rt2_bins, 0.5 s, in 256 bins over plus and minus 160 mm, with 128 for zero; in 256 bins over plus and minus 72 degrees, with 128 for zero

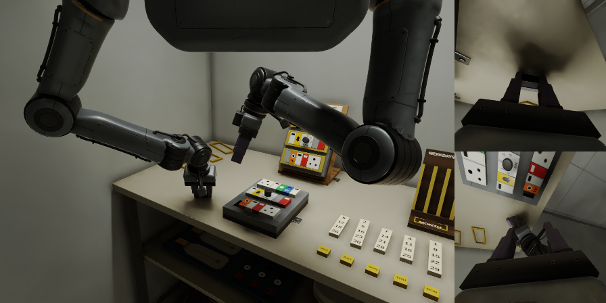R 228 41 197, 0 34 -94, -100 -1 0, 60. L 310 162 20, 46 2 -89, -6 100 0, 35. Base. Camera -560 -12 500, 93 10 -35, 10 -99 -1

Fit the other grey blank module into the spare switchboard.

0 127 127 132 128 127 128 93 136 120 164 129 122 120 253 128 128 128
